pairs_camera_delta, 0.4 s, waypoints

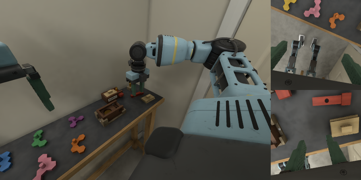R 13 9 542, 0 83 55, 77 -35 54, 41. L -217 57 171, 0 83 55, 58 -45 67, 110. Base. Camera 393, 0 -83 -55

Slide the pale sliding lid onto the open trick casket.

R: position x=+60 y=-5 z=+45 rotation rx=+0.1 ry=+0.4 rz=-0.3 | L: position x=+0 y=+0 z=+0 | base forward=+0 left=-1 turn_left=+0.0
